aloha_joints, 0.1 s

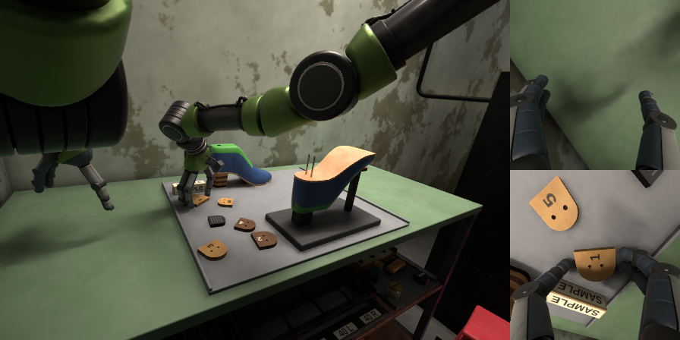R joints -22 42 37 -40 -81 -85, 674 -58 25, 0 0 -100, -40 92 0, 68, tips 0 -43 145, 12 42 146, -12 42 146. L joints 5 38 57 27 -112 40, 689 223 93, 25 -2 -97, -72 -67 -18, 126, tips 0 75 145, 12 -74 147, -12 -74 147. Torso joints 682. Base. Camera 96 241 342, 71 -62 -33, -63 -77 9
[0.088, 0.657, 1.000, 0.468, -1.959, 0.692, 1.00, 0.000, 0.075, 0.145, 0.012, -0.074, 0.147, -0.012, -0.074, 0.147, -0.382, 0.731, 0.654, -0.705, -1.408, -1.476, 0.54, 0.000, -0.043, 0.145, 0.012, 0.042, 0.146, -0.012, 0.042, 0.146, 0.682, 0.000, 0.000, 0.000]

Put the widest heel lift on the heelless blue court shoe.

[0.087, 0.666, 0.981, 0.467, -1.952, 0.688, 1.00, 0.000, 0.075, 0.145, 0.012, -0.074, 0.147, -0.012, -0.074, 0.147, -0.382, 0.747, 0.599, -0.711, -1.377, -1.447, 0.54, 0.000, -0.043, 0.146, 0.012, 0.042, 0.147, -0.012, 0.042, 0.147, 0.682, 0.000, 0.000, 0.001]
